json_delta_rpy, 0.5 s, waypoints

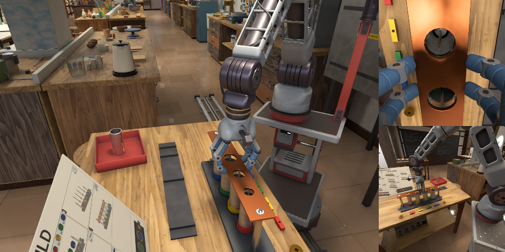R 820 -4 143, 1 1 -100, 70 -71 0, 52, tips 18 -35 146, 18 33 146, -18 33 146, -18 -35 146. Base. Camera 1343 219 572, -71 -51 -48, -57 82 -2

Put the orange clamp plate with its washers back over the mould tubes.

{"arm": {"position": {"x": -0.1, "y": 0.0, "z": -11.1}, "grip": 0.29, "thumb": {"thumb_x": 0.0, "thumb_y": 17.1, "thumb_z": -3.7}, "index": {"index_x": 0.0, "index_y": -25.0, "index_z": -7.0}, "middle": {"middle_x": 0.0, "middle_y": -25.5, "middle_z": -6.8}, "ring": {"ring_x": 0.0, "ring_y": 26.8, "ring_z": -7.0}}, "base": {"forward": -0.1, "left": 0.0, "turn_left": 0.0}}
